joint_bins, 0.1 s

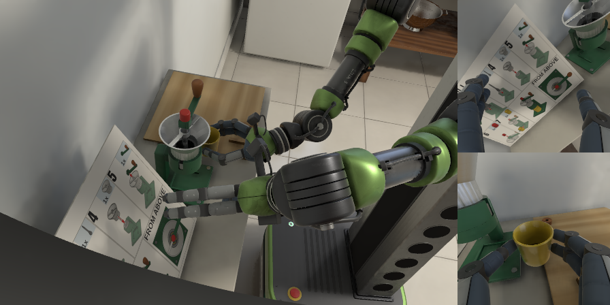R joints -54 -5 62 -123 -32 -125, 464 18 65, 93 -23 -29, -24 -97 0, 49, tips 0 -33 145, 12 34 147, -12 32 146. L joints 32 -13 118 34 -106 -8, 463 297 229, 79 -19 -58, -58 -52 -62, 126, tips 0 75 145, 12 -74 147, -12 -74 147. Torso joints 781. Base. Camera 444 651 782, -2 -64 -77, -100 -6 7

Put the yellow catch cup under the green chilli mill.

122 137 115 126 124 132 70 128 128 128 128 128 128 128 128 128 128 128 128 128 128 128 255 128 128 128 128 128 128 128 128 128 128 128 128 128
